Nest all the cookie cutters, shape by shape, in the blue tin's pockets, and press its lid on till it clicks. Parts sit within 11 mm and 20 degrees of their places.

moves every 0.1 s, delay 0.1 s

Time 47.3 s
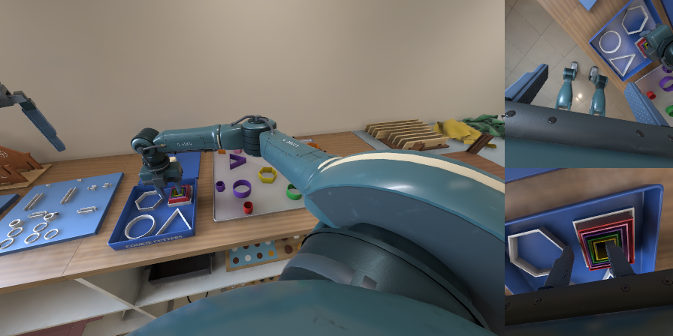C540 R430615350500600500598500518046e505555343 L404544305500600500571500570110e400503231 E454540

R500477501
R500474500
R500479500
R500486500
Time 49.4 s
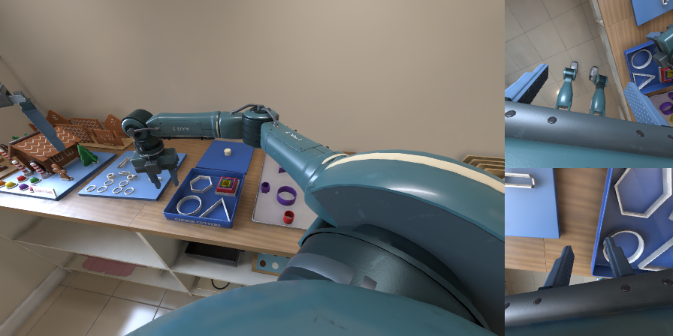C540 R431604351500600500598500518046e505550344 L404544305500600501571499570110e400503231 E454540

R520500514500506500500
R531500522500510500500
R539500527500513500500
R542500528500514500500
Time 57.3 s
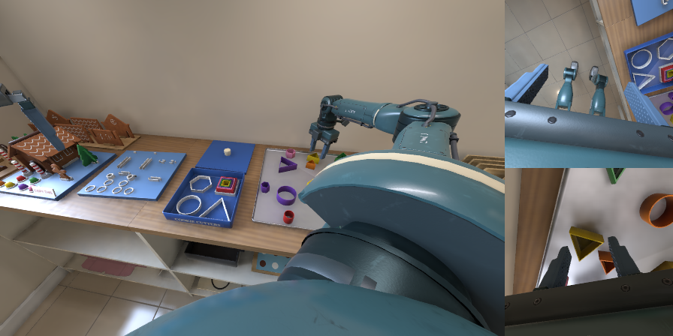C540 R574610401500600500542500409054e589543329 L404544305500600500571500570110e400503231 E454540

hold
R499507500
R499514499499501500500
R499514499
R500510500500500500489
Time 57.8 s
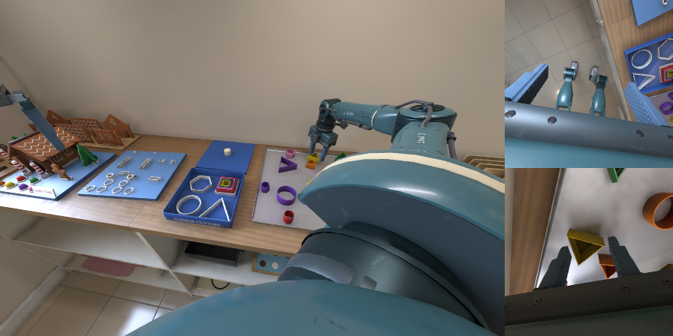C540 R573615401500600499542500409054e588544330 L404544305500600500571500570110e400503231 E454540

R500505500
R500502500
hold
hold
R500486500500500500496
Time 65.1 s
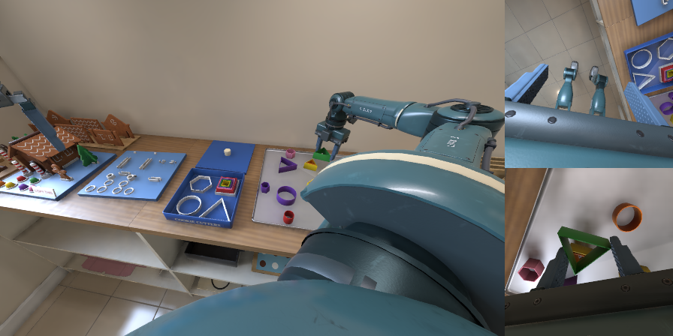C540 R573606391500600500556499417059e597540321 L404544305500600500571500570110e400503231 E454540

R479507495500501500500
R490504497
R497502499
hold
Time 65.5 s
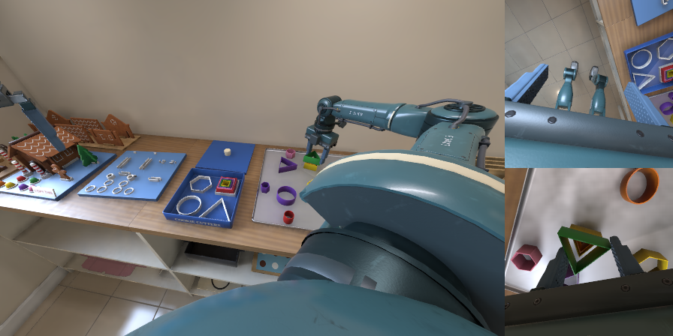C540 R567608389500600500555499417059e596541322 L404544305500600500571500570110e400503231 E454540

R500500500
hold
hold
R501499500
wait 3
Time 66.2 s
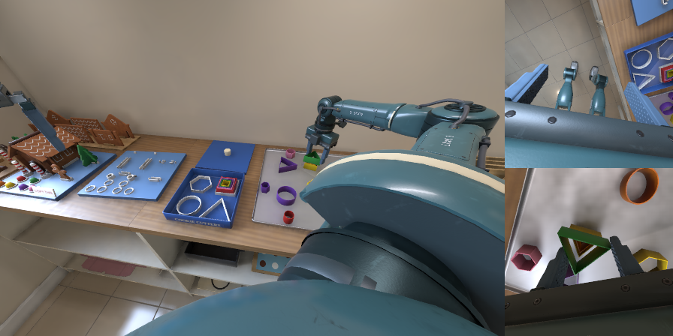C540 R567607389500600500555499417059e596541322 L404544305500600500571500570110e400503231 E454540

R500502499500501500500
R500505498
R500513499
R500520500
R500520500
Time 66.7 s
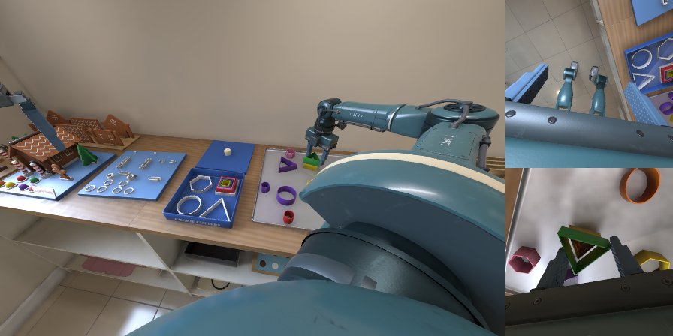C540 R567612389500600500554499416059e595541322 L404544305500600500571500570110e400503231 E454540

R500515500
R500508499
hold
hold
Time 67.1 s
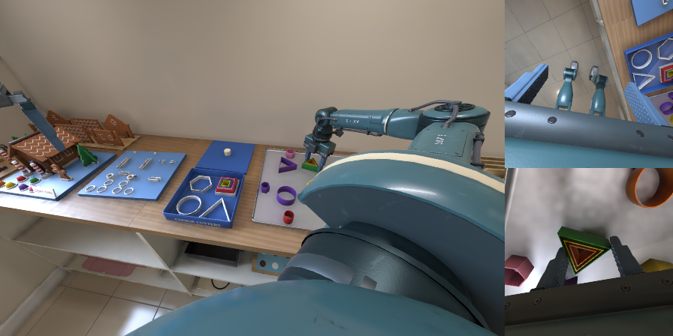C540 R567617389500600500554500416059e595541323 L404544305500600501571500570110e400503231 E454540

hold
R500501500500500501510
R500501500500500501509
hold
hold
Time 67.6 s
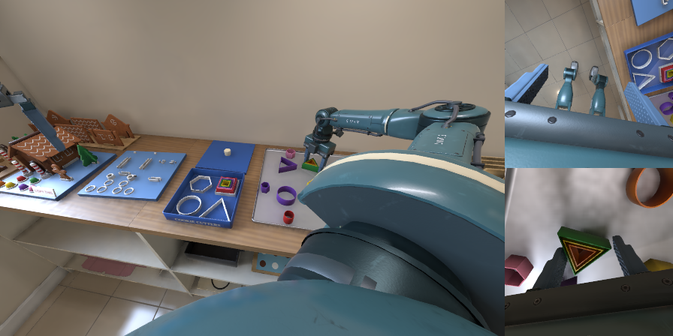C540 R567617389500600500555500416068e595541323 L404544305500600500571500570110e400503231 E454540

R499494500
R497483501500501500500
R484478503500505500500
R465483506500510499500
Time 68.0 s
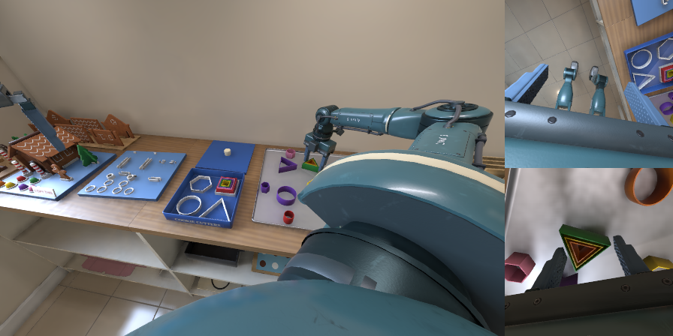C540 R566612389500600500553500415068e595541323 L404544305500600500571500570110e400503231 E454540

R451491508500514499513
R448498508500516500500
R454503507500514500500
R465505506501510500500
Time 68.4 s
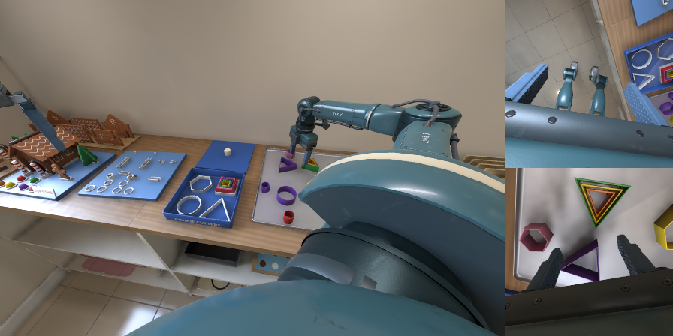C540 R543609393500600499532499405081e585545333 L404544305500600500571500570110e400503231 E454540

R478505503501506500500
R491502501
hold
hold
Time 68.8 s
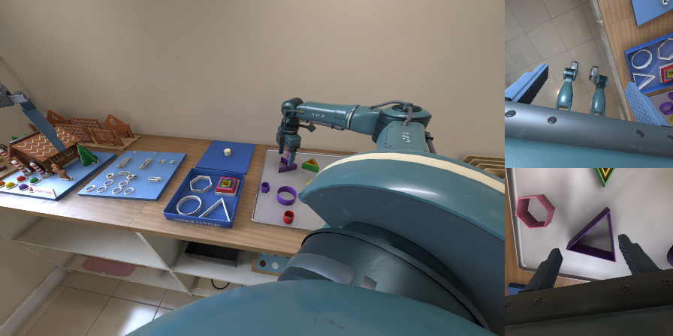C540 R537610394500600500527500404081e582546335 L404544305500600500571500570110e400503231 E454540

hold
R500508500
R500514500499501500500
R500514500
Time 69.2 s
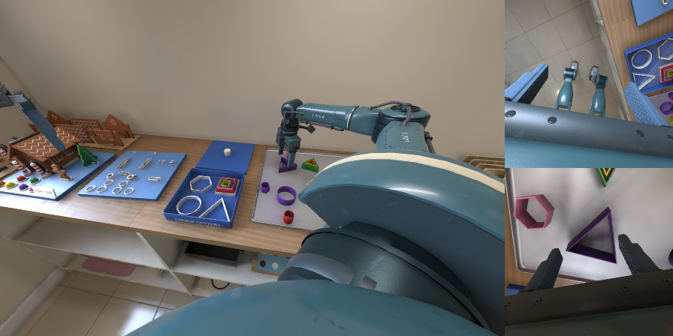C540 R537613394500600500526500403081e581546336 L404544305500600500571500570110e400503231 E454540

R500510499500500500489
R500505500
R500502500
R500501500
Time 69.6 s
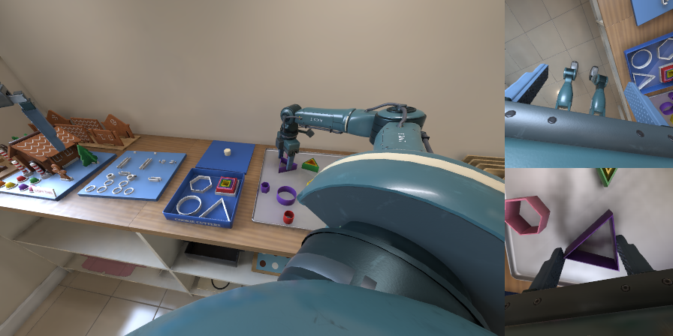C540 R537616394500600500526500403073e581547336 L404544305500600500571500570110e400503231 E454540

hold
R500501500500500500496
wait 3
R500489500
R501478500500501500500
R508474500500506500500
R516478500500511500500
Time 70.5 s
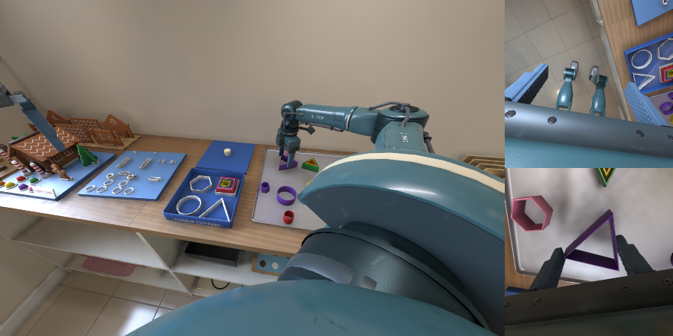C540 R538610394500600500525500403073e583545335 L404544305500600500571500570110e400503231 E454540

R523486501500515500500
R526494501500517500500
R526498501500518500500
R524499500500518500500
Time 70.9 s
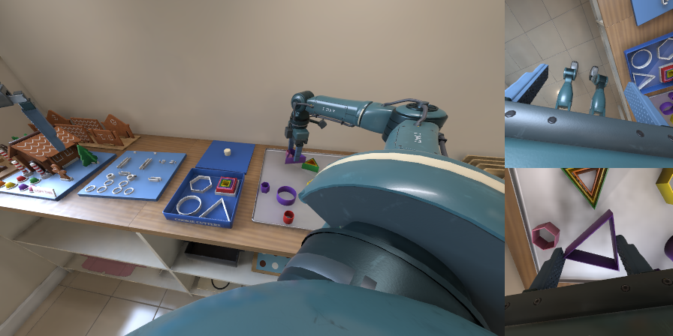C540 R548605394500600500501500400073e588543330 L404544305500600500571500570110e400503231 E454540

R523500500500518500500
R523501500500519500500
R525503500500519500500
R528505501500518499500e509500492
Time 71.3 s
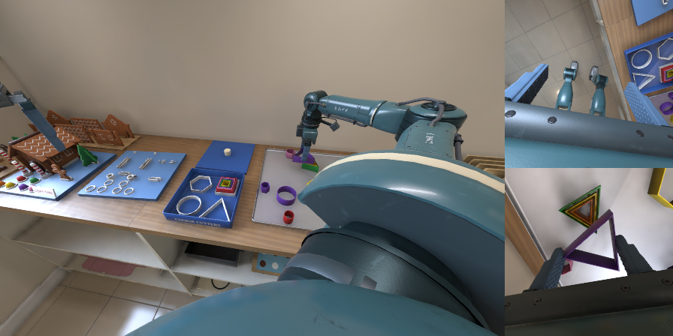C540 R558605394500600499473499404073e591542327 L404544305500600500571500570110e400503231 E454540

R523505501500514499500e508500493
R515504500500510500500e505499495
R507502500e503499497
R502501500e501501499
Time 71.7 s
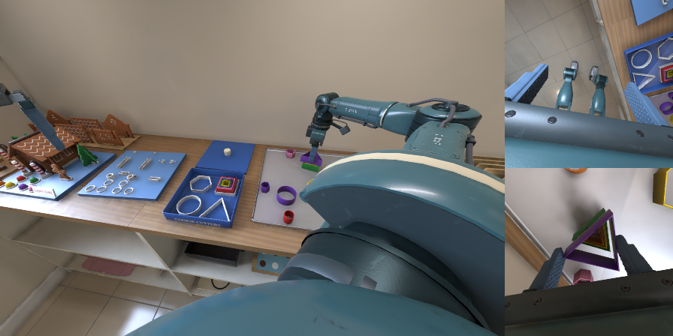C540 R567607394500600499455499411073e593542325 L404544305500600500571500570110e400503231 E454540

R500500500500500500500
hold
hold
R499502499
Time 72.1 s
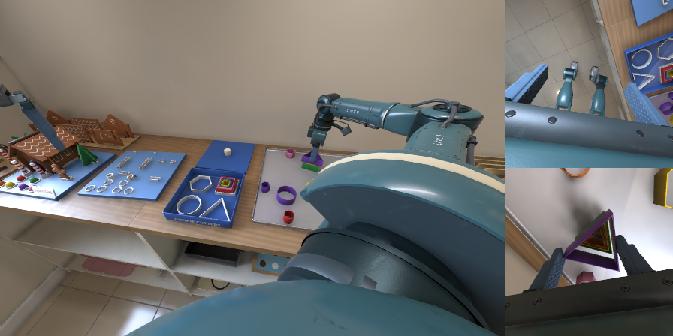C540 R567607394500600500454499411073e593542325 L404544305500600500571500570110e400503231 E454540

R499505499
R500513499
R500520499
R500520500
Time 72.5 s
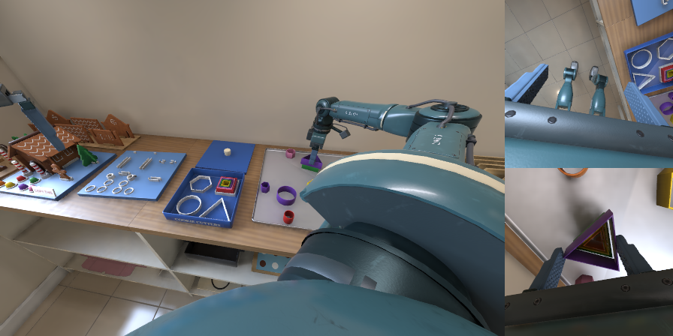C540 R567612393500600499454499411073e593542325 L404544305500600500571500570110e400503231 E454540

R500515500
R500508500
R500502500
hold
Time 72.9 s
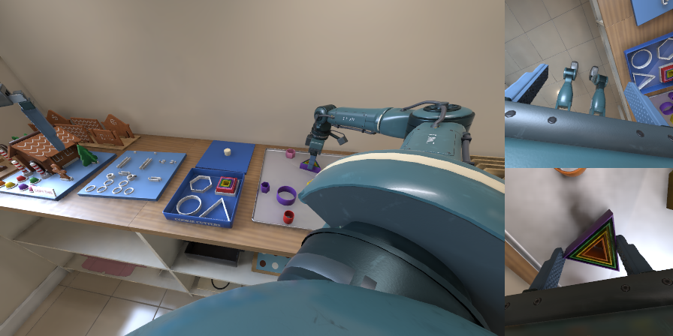C540 R567616393500600500454499411073e592542326 L404544305500600501571500570110e400503231 E454540

hold
R500502500500500500510
R500502500500500500509
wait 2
R500494499
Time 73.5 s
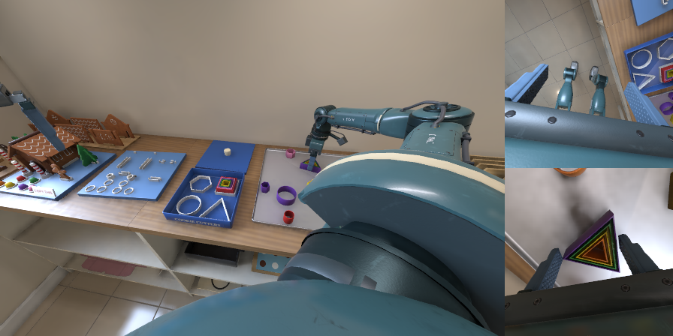C540 R567617393500600499454499411082e592542326 L404544305500600500571500570110e400503231 E454540

R500484499501500500500
R498483498502500504500
R497491497505500510500
R496497496507500514460
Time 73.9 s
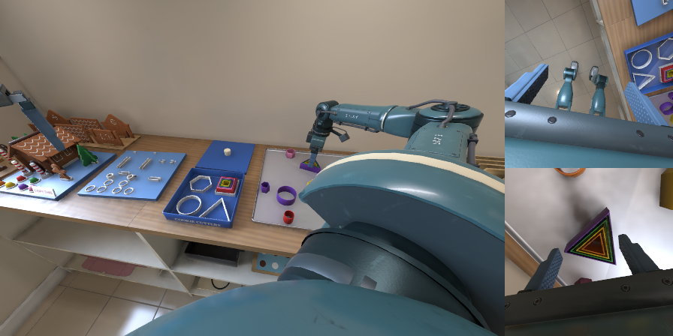C540 R566611393495600502455500411082e596541322 L404544305500600500571500570110e400503231 E454540

R496499494507500516460
R495499493507500516460e516499478
R495499494508500516460e515503478
R495499494508500516461
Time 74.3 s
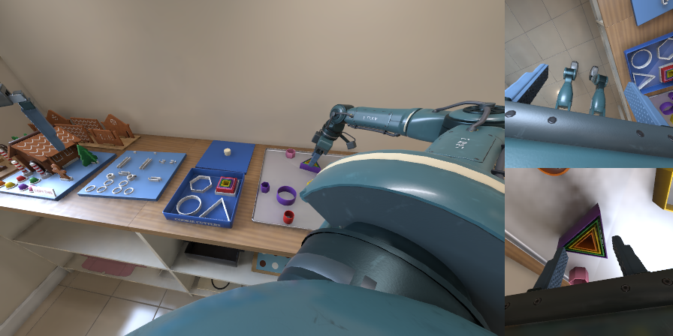C540 R564611390472595514455500411056e602540312 L404544305500600500571500570110e400503231 E454540

R496498494507500516500
R496498494506500514500
R498499496505500510500
R499499498503500506500
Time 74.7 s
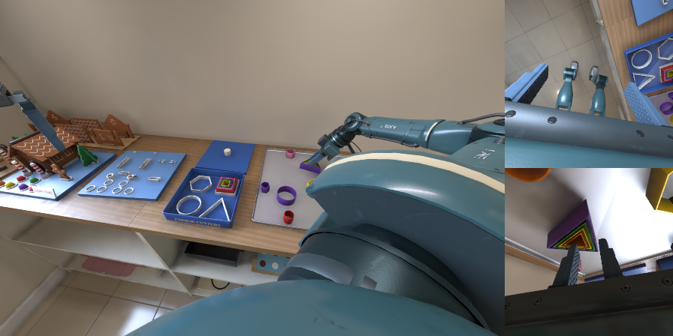C540 R563610388453585524454500411021e606542305 L404544305500600500571500570110e400503231 E454540

R499500499
hold
hold
hold
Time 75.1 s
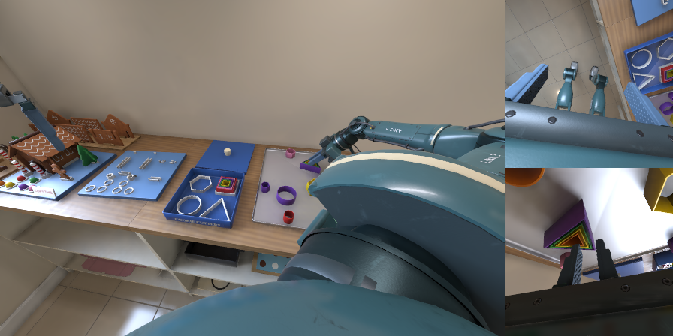C540 R562610387450583526455500411021e607542304 L404544305500600500571500570110e400503231 E454540

R500502501
R499504502500499500500
R499505502
R500506501
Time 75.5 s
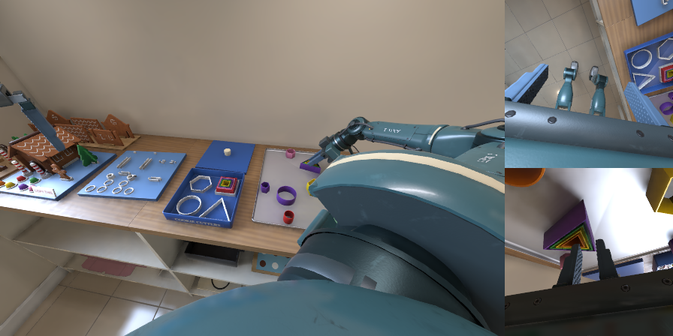C540 R562612388450583525455500410021e606543305 L404544305500600500571500570110e400503231 E454540

R500505500
R500504500
hold
hold
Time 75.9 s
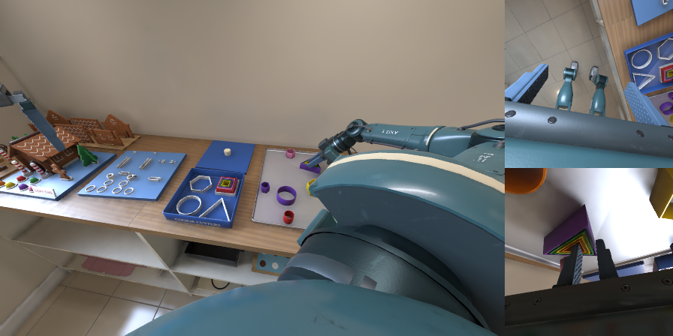C540 R562613388450583525455500411021e606543306 L404544305500600500571500570110e400503231 E454540

R500500500500500500487
hold
hold
hold
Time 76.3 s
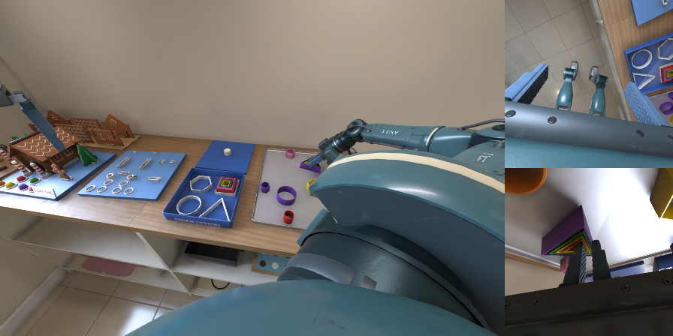C540 R562613388450583525455500411009e606543306 L404544305500600500571500570110e400503231 E454540

hold
hold
R500488500
R498477498
R488474491500499500500
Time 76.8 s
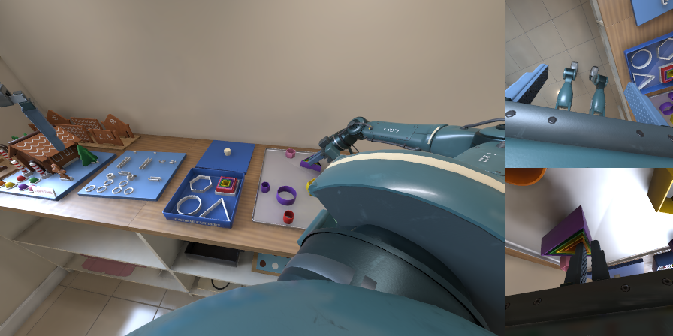C540 R562608388450583525455500410008e607542304 L404544305500600500571500570110e400503231 E454540

R476478484500498500500e504497491
R465487477500497500500e503499493
R458496472500496501500
R455499470500496501500
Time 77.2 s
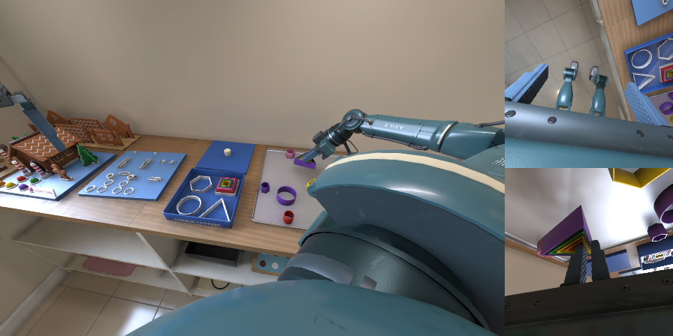C540 R547603379449583523459500409008e608540301 L404544305500600500571500570110e400503231 E454540

R454500469500496500500
R454500469500495500500
R455500469499495501500e496499509
R455499469499496501500e494501513
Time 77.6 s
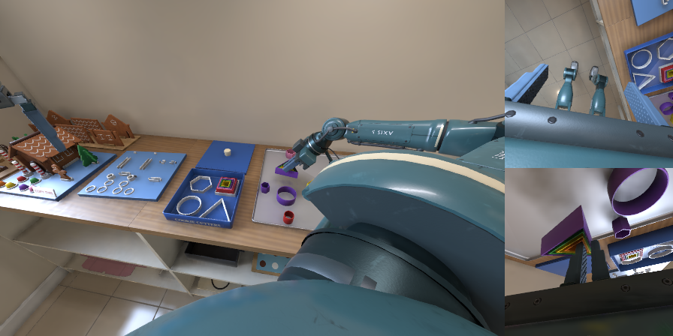C540 R527602365447583519466500406008e607537304 L404544305500600500571500570110e400503231 E454540

R455499469500496500500e492501517
R455499469500496500500
R455500469499496501500
R455499470499496501500
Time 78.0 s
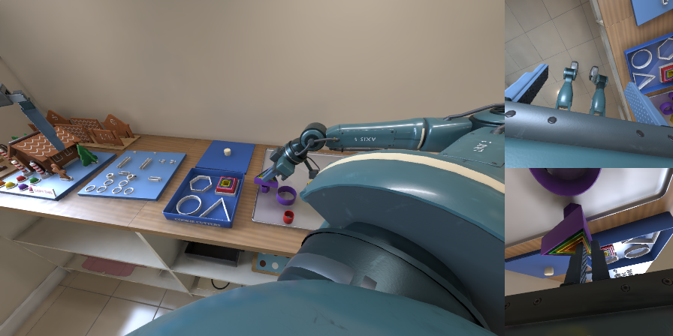C540 R506602352446583516471500404008e602538313 L404544305500600500571500570110e400503231 E454540

R455499470500496500500
R455499469500496500500
R455499469500496500500
R456499470500496500500
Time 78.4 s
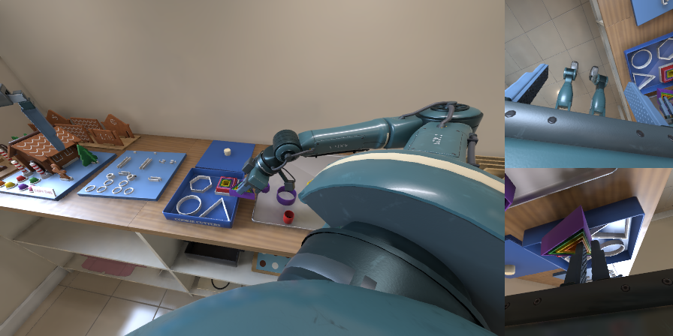C540 R486602339445583513477500403008e590543329 L404544305500600500571500570110e400503231 E454540

R458500471500496501500
R466500476500497501500e462510525
R476499483499498500500e471503518
R488499492e484502508
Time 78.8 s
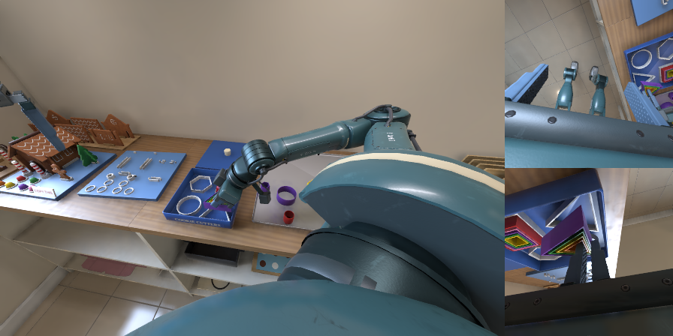C540 R470602329444583510482500402008e573548341 L404544305500600500571500570110e400503231 E454540

R497500498500499500500
hold
hold
R499504501
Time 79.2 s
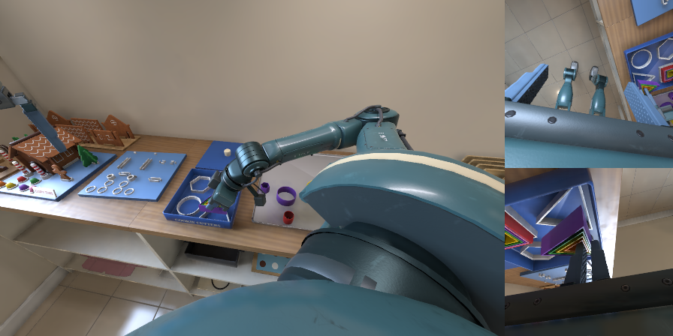C540 R469602329444583509483500401008e572549341 L404545305500600500571500570110e400503231 E454540

R499509502
R500516502
R500521501
R500519499
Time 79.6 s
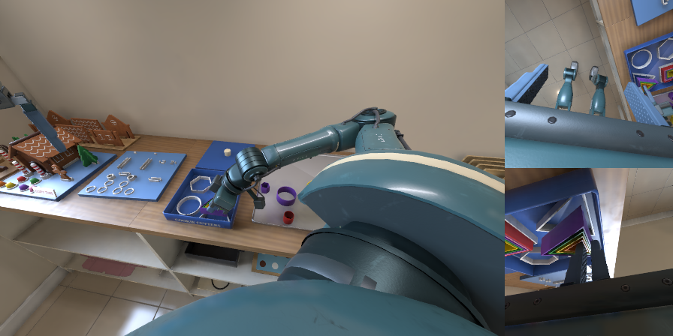C540 R469609329444583510483500401008e572551341 L404545305500600500571500570110e400503231 E454540

R500513499
R500510500
R500508500
R500504500
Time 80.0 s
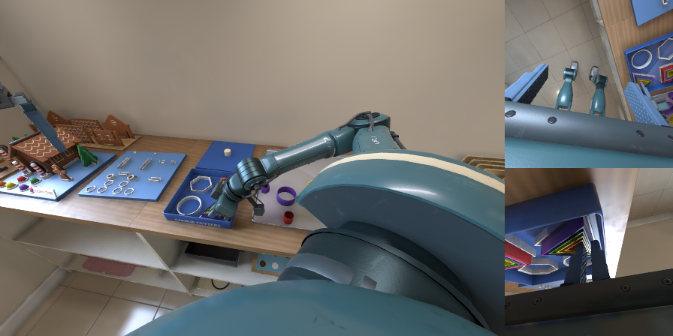C540 R469614329444583510483500401008e571553341 L404545305500600500571500570110e400503231 E454540

hold
hold
R501501500500500500508
hold
R500500500
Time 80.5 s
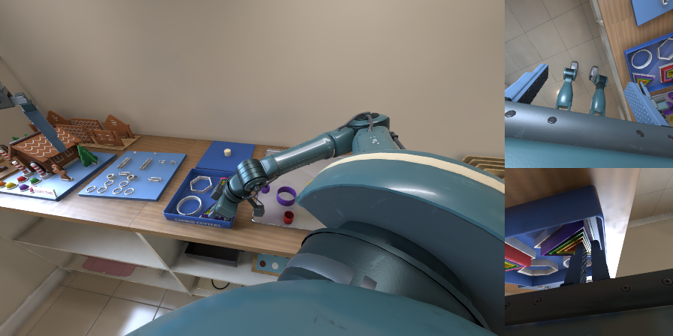C540 R469614329444582510483500401016e571553341 L404545305500600500571500570110e400503231 E454540

hold
R500494501
R500484501
R500481500499500496500
